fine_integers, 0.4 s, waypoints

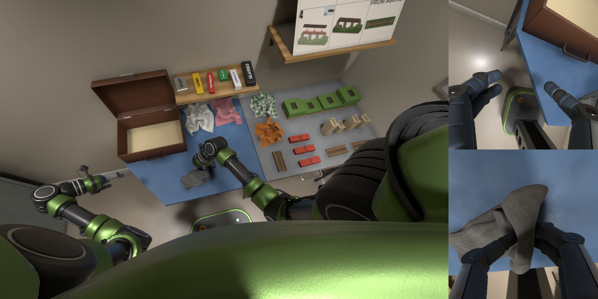R 399 5 50, 0 -5 -100, 2 -100 5, 8, tips 0 -12 144, 12 13 145, -12 13 146. L 421 419 122, 34 -24 -91, 17 -94 31, 60, tips 0 39 145, 12 -38 147, -12 -38 146. Base. Camera 91 -13 939, 40 -10 -91, -24 -97 0
39947,510,5032,30948,260,18,789,0,-1216,14377,1152,1261,14543,-1151,1305,14557,42099,41885,12164,28062,3130,4631,5985,0,3904,14536,1152,-3792,14668,-1152,-3790,14645,0,0,0

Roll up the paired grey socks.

39851,1510,5534,28024,877,169,0,0,-689,14179,1151,780,14358,-1152,886,14389,42100,41892,12154,28061,3130,4629,6045,0,3948,14538,1151,-3830,14671,-1152,-3828,14648,-1,-2,0
